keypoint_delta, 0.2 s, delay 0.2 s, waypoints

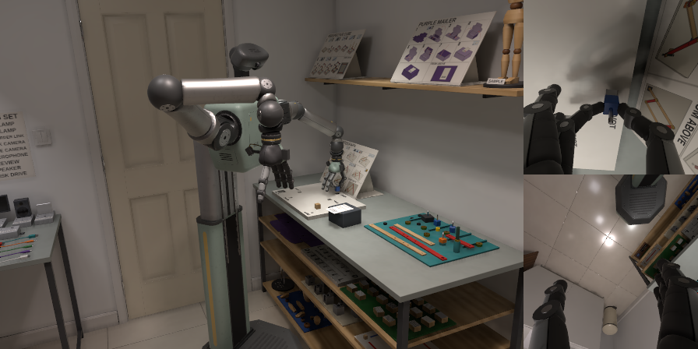R 15 395 1228, 0 100 -1, 52 1 85, 126, tips 0 -75 145, 23 74 147, 0 74 147, -23 74 147. L 390 733 2292, 0 100 -1, 93 0 37, 16, tips 0 18 144, 23 -78 145, 0 -16 146, -23 -78 145. Base. Camera 800, -1 27 96, 100 5 0

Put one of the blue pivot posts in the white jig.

R500500499501501503502499502 L501507501487499494514499505t500482493i500500500m500526487r500500500 B500500500
